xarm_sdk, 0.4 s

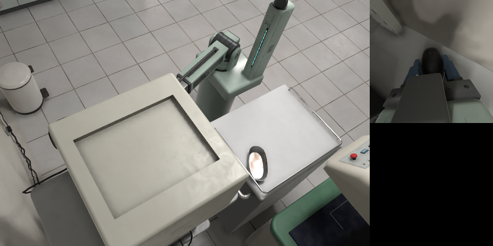R 1166 376 734, 56 49 -67, 66 -75 0, 57. Camera 1084 924 2341, -35 -38 -85, -84 54 10
arm.set_servo_cartesian([1166.5, 376.1, 734.3, 179.8, -47.9, 41.4])
arm.set_gripper_position(513)

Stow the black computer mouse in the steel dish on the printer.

arm.set_servo_cartesian([1138.9, 369.7, 793.6, 179.9, -47.9, 41.3])
arm.set_gripper_position(460)
